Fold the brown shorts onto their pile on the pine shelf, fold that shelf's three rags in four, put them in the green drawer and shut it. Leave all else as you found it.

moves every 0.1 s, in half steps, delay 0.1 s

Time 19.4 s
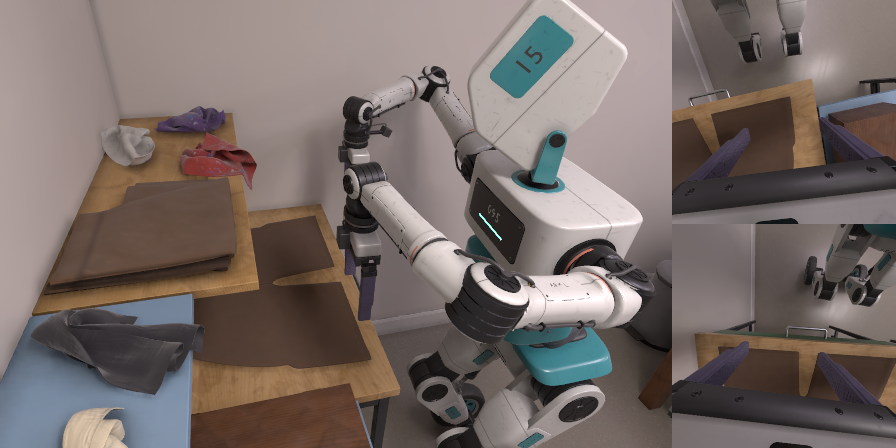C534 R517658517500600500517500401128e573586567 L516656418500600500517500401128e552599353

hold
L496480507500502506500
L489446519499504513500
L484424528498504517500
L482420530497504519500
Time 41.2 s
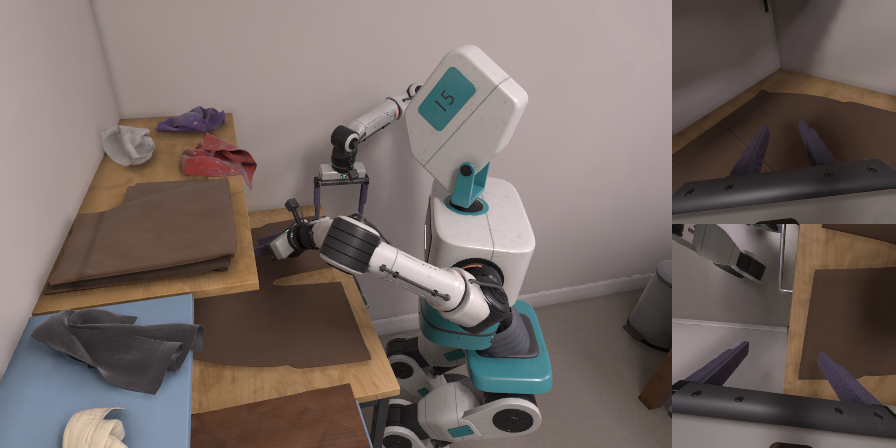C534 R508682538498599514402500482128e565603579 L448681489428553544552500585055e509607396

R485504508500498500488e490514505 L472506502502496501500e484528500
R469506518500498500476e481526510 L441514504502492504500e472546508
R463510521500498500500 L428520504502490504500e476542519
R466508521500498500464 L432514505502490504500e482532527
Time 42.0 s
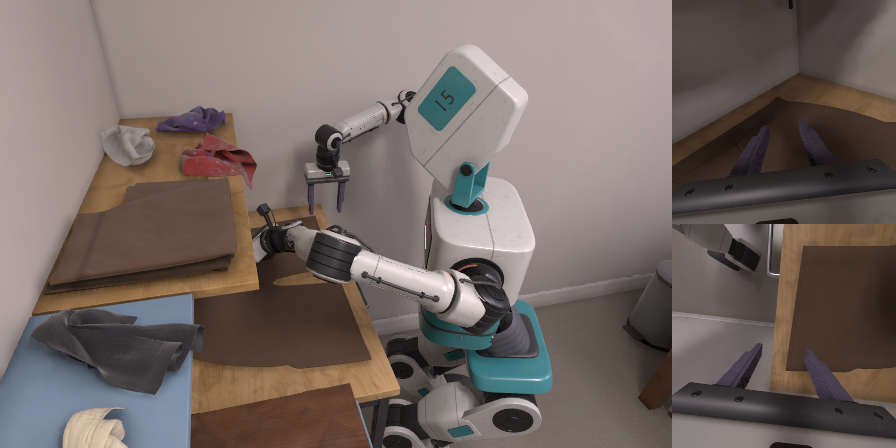C534 R495685546498599513402500479079e559609579 L422687491420548535540500592055e502621405

R466506521502496501500 L443512511
R466508521500496500488 L452510519502498501500
R465508519 L455508524
R466508521500498500500 L454508526
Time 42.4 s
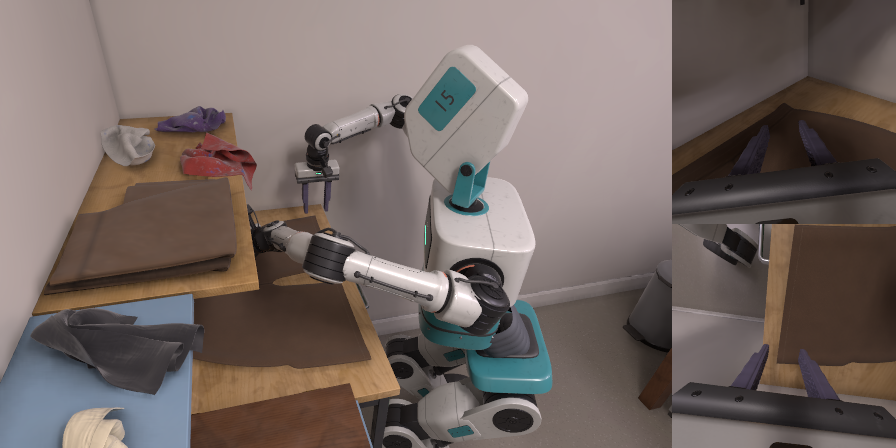C534 R487687551497599513403501477055e554612578 L411689495418547533538500593055e500628413

R476514522 L453508523e495538536
R484520521 L455510522e497542537
R489522522 L455510524
R490522523 L454508526
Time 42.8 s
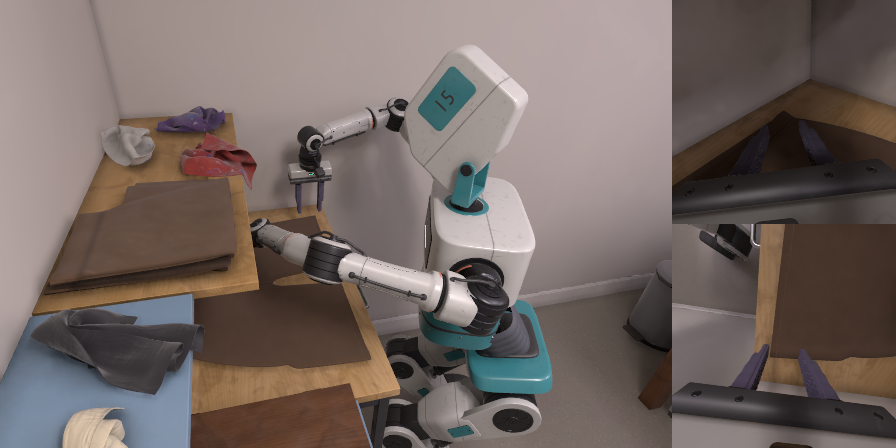C534 R483690555497599513403501476055e552615578 L400691500418547533538500593055e500636422

R490522523 L455506524
R490520521e497528513 L459508523
R495512512 L474504515
R499506504
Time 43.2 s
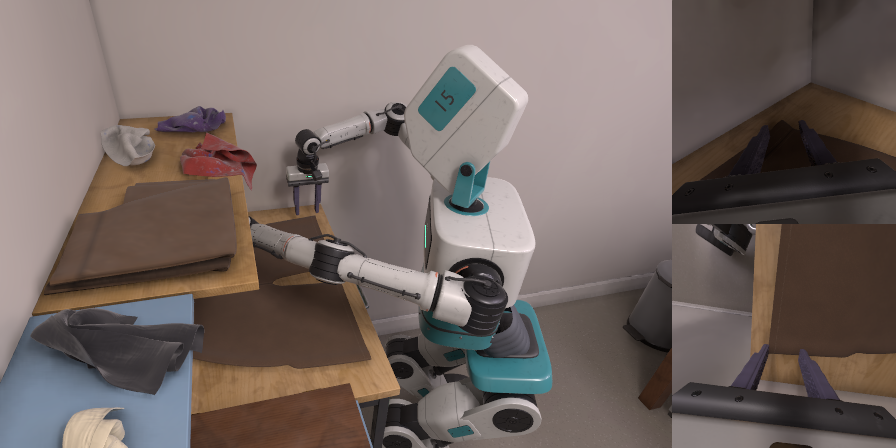C534 R481695560497599513403501476055e552619580 L392693505418547533538500593055e503647433

hold
L498500499
hold
hold
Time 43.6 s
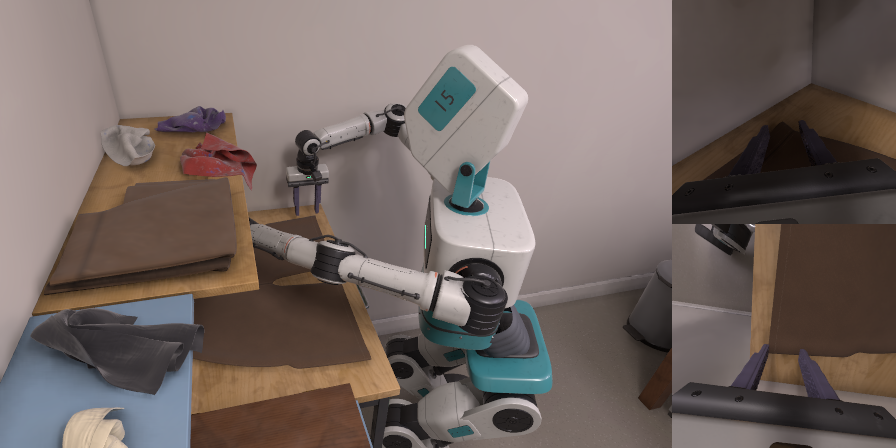C534 R481695560497599513403501476055e552619580 L392693505418547533538500593055e503647434

R498506499 L500506500
R497514500 L500514500
R497520500 L499520502
R496520499 L499522502
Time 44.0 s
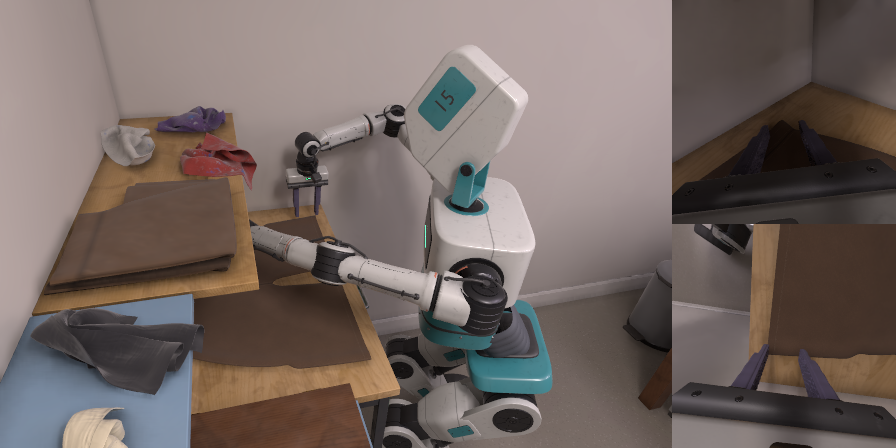C534 R481697559497599513403501476055e551620580 L392695505418547533538500593055e503649435

R496522499 L499522502
R496522499 L498522499
R496520499 L498520499
R497516500 L498514499
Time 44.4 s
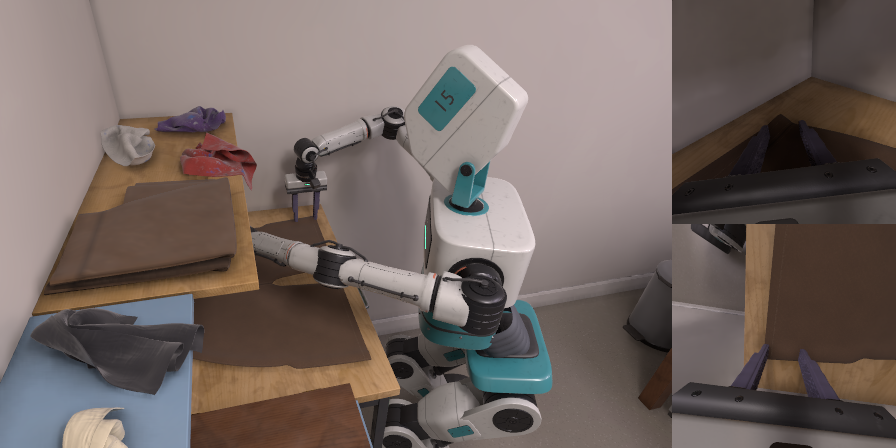C534 R480702559497599513403501476055e550622580 L391700505418547533538500593055e504653436

R500510500 L500510500
hold
hold
R499504502500500500492 L500506500498500499493
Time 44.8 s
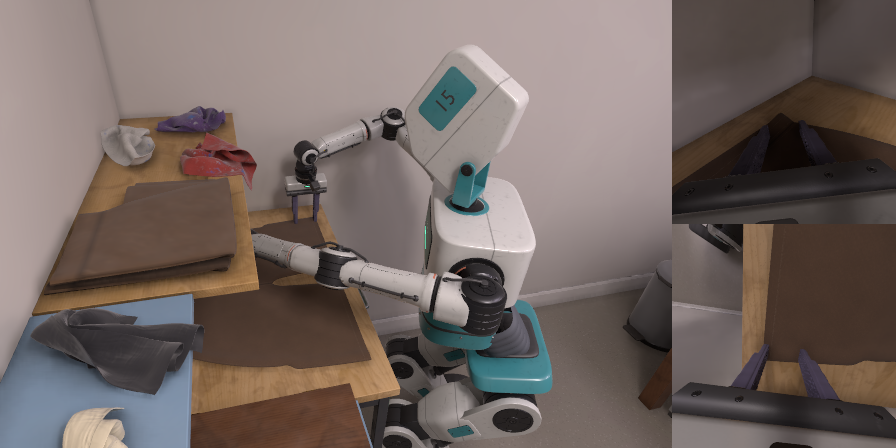C534 R480703559497599514403500476055e549622580 L391700505418546533538500593055e504654437

hold
hold
hold
L502506501501500498500
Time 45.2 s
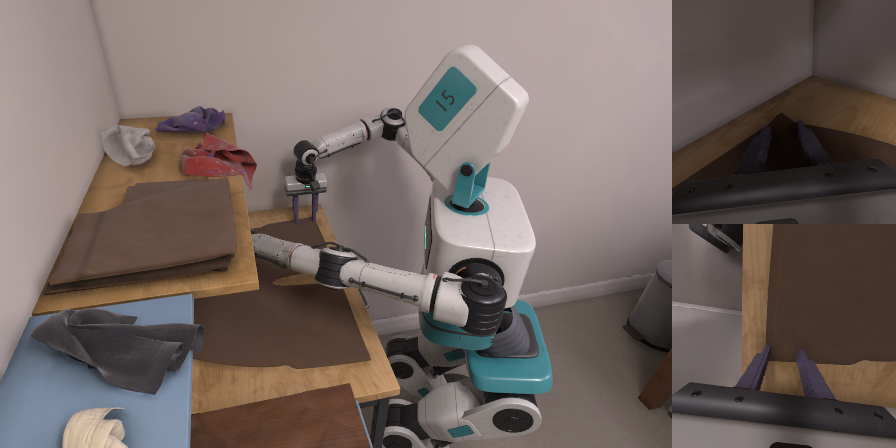C534 R480703559497599513403500476047e549622580 L391700505418547533538501593048e505654437

hold
hold
hold
R500504500500500500493 L502506501500500497493
hold
